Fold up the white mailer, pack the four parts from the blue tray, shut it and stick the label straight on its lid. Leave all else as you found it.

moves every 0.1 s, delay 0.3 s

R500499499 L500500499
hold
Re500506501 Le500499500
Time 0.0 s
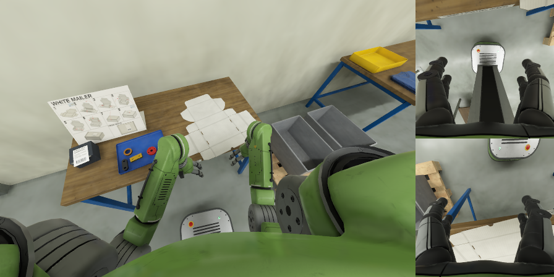C558 R548675328500600500402500481126t518426647i518574647m482574647r482426647e543628253 L471654300500600500598500519126t518574647i518426647m482426647r482574647e445615232 E489558

hold
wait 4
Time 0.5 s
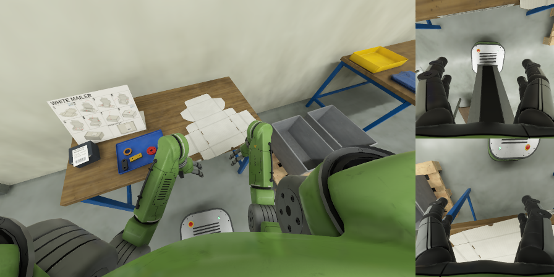C558 R548674328500600500402500481126t518426647i518574647m482574647r482426647e543628253 L471653300500600500598500519126t518574647i518426647m482426647r482574647e444614232 E489558

B500495502
B501487506
B502478510
B503470514
R505502501 B504462517
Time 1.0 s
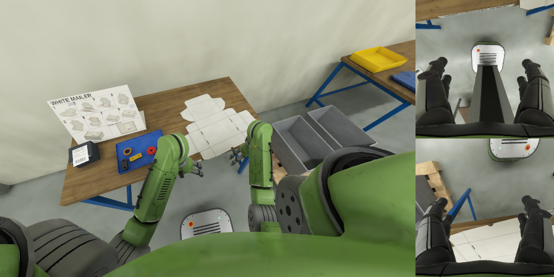C558 R548674328500600500402500481126t518426647i518574647m482574647r482426647e543628254 L472653300500600500598500519126t518574647i518426647m482426647r482574647e445614232 E489558

B505454520
B505448523
B506443526
B506440528
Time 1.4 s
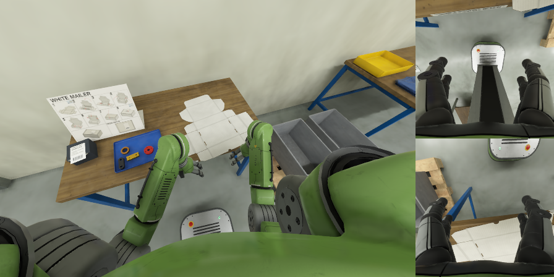C558 R549674328500600500402500481126t518426647i518574647m482574647r482426647e546628255 L472653300500600500598500519126t518574647i518426647m482426647r482574647e448614233 E489558

B507437529
B507435529
B507435529
B507435529
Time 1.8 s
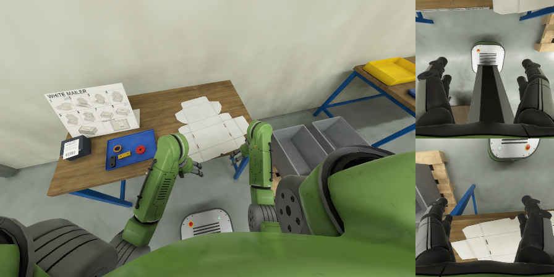C558 R548674328500600500402500481126t518426647i518574647m482574647r482426647e543628254 L471653300500600500598500519126t518574647i518426647m482426647r482574647e445614232 E489558

B507437529
B506440527
B505446525
B505451522
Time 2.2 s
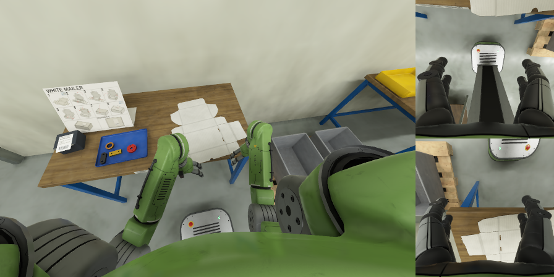C558 R548674328500600500402500481126t518426647i518574647m482574647r482426647e545628255 L471653300500600500598500519126t518574647i518426647m482426647r482574647e447614232 E489558

B504457519
B503464516
B502473513
B502482509
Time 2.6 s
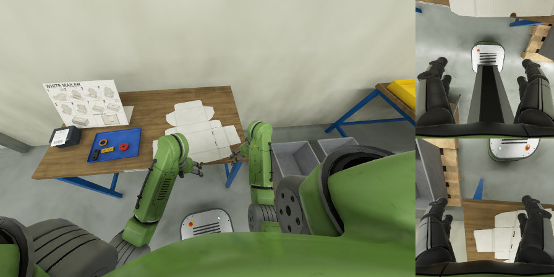C558 R547674328500600500402500481126t518426647i518574647m482574647r482426647e544628254 L471653300500600500598500519126t518574647i518426647m482426647r482574647e445614232 E489558

B501490504
hold
hold
hold
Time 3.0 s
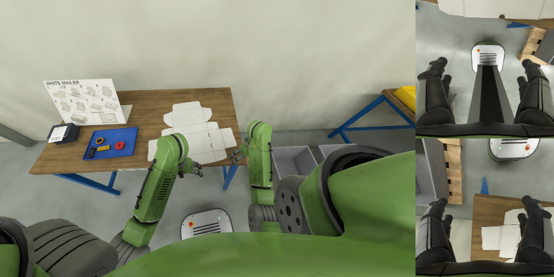C558 R547674328500600500402500481126t518426647i518574647m482574647r482426647e541628253 L470653300500600500598500519126t518574647i518426647m482426647r482574647e443614231 E489558

L500499499
hold
hold
hold
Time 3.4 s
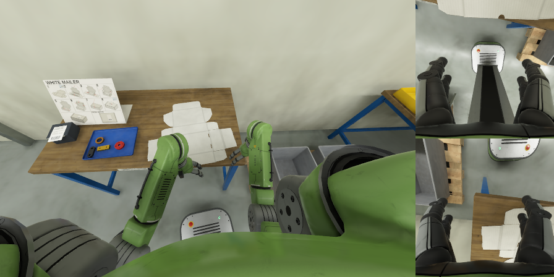C558 R548674328500600500402500481126t518426647i518574647m482574647r482426647e544628254 L472653300500600500598500519126t518574647i518426647m482426647r482574647e445614232 E489558

hold
hold
hold
L499501499
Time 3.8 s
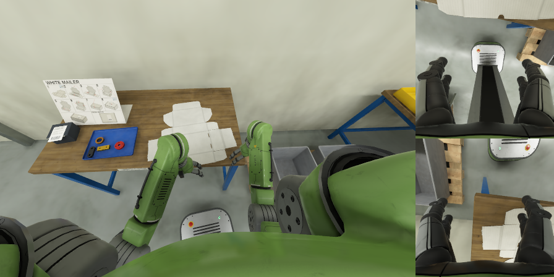C558 R548674328500600500402500481126t518426647i518574647m482574647r482426647e543628253 L471653300500600500598500519126t518574647i518426647m482426647r482574647e444614232 E489558

R500499499e500503501 L500505499e500505500
Re500505501 L501509499e501510501
Re501506502 L501509499e501511501
R500500499e501504502 L500505500e501506501
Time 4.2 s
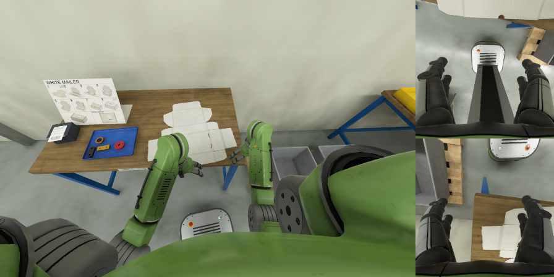C558 R548674328500600500402500481126t518426647i518574647m482574647r482426647e543628254 L471653300500600500598500519126t518574647i518426647m482426647r482574647e445614232 E489558

Re500501501
Re501500501 Le500500500
hold
hold
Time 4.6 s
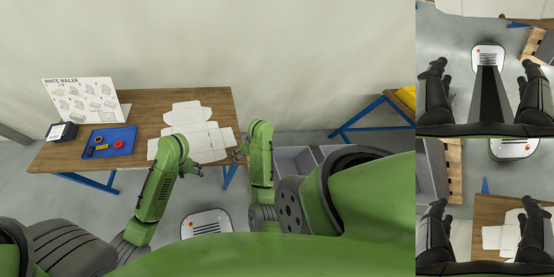C558 R548671328500600500402500481126t518426647i518574647m482574647r482426647e543628254 L471654300500600500598500519126t518574647i518426647m482426647r482574647e444615232 E489558

R500499500
E509496
E527487
E544478
E547476
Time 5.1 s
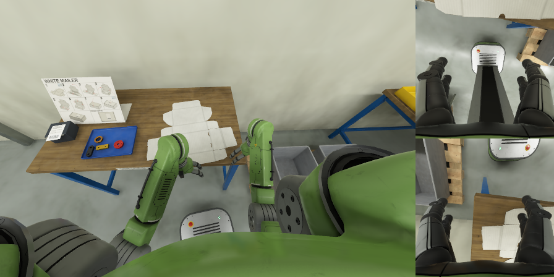C558 R548671328500600500402500481126t518426647i518574647m482574647r482426647e543628254 L471654300500600500598500519126t518574647i518426647m482426647r482574647e445615232 E489558

hold
hold
hold
hold
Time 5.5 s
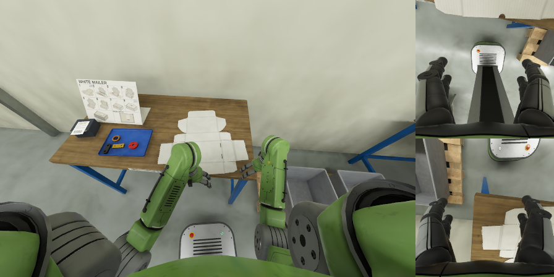C553 R562673318500600500400500497126t518426647i518574647m482574647r482426647e546629245 L482655302500600500600500503126t518574647i518426647m482426647r482574647e445616239 E498553

hold
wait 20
R492498518502500500500t500504500i500496500m500496500r500504500 L498502508501492500500t500495500i500505500m500505500r500495500
R485496536505500501500t500510500i500490500m500490500r500510500 L497504517502485499500t500490500i500510500m500510500r500490500
R481494548506500501500t500512500i500489500m500489500r500511500 L496505523503481499500t500488500i500512500m500512500r500488500
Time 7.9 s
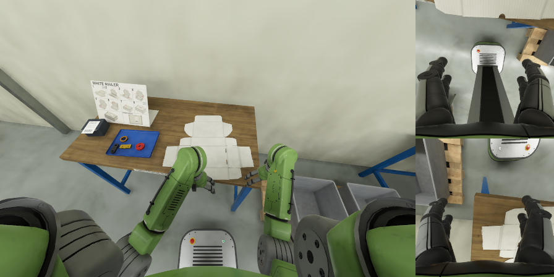C552 R565673315500600500400500500126t518426647i518574647m482574647r482426647e546630243 L485656302500600500600500500126t518574647i518426647m482426647r482574647e445617240 E500552

R481495548506500501500t500510500i500489500m500489500r500511500 L496505524503481499500t500490500i500511500m500511500r500489500
R480495548507500501500t500507500i500489500m500489500r500511500 L496505524503481499500t500493500i500511500m500511500r500489500
R481494547507499502500t500505500i500489500m500489500r500511500 L496505523503481499500t500495500i500511500m500511500r500489500
R481494546507499502500t500505500i500490500m500490500r500511500 L496504521503481499500t500495500i500510500m500510500r500490500e505504512
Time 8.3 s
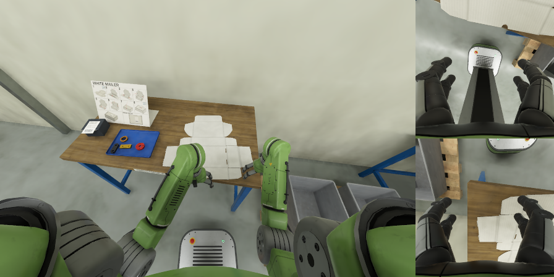C552 R561672327499600504400499501112t518436647i518564647m482564647r482436647e548631252 L484657308501600502599499516113t518564647i518436647m482436647r482564647e447619244 E500552

R481496546508500501500t500506500i500496500m500496500r500504500 L496504521503481498500t500494500i500504500m500504500r500496500
R480499546508500501500t500507500i500496500m500496500r500504500 L496504521503481498500t500493500i500504500m500504500r500496500
R480500547507500502500t500499500i500496500m500496500r500504500 L496504522503481498500t500501500i500505500m500505500r500495500
R481504547507500502500t500509500i500480498m500480498r500520498 L496505522503482498500t500491500i500521498m500521498r500479498
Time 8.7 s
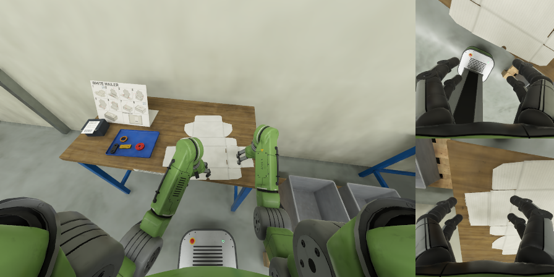C552 R553670347497599512400498500091t518444647i518551647m482551647r482449647e548631266 L483659318501600506591497542091t518556647i518449647m482449647r482551647e450622249 E500552

R481507547508500501500t500502500i500499500m500499500r500500499 L496505523503482497500t500498500i500500499m500500499r500500499
R481510546508500501500t500508500i500494500m500494500r500505500 L496504522502481497500t500497500i500495500m500495500r500505500
R481511545507500501500t500499499i500509500m500509500r500490500 L496504521502481497500
R482512544507500501500 L496504521503481497500
